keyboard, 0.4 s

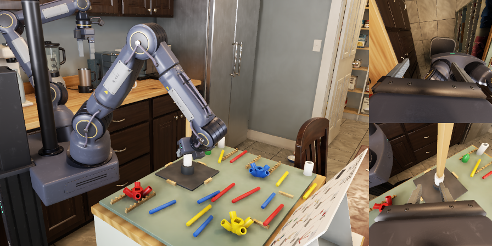R 17 447 952, -30 63 71, 92 0 39, 45. L -451 173 1403, 0 100 0, 65 0 -76, 110. Base. Camera 580, 1 33 94, 100 -2 0

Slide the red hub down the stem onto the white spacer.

R> a27 r5 s25 k1 q16 l1 x3
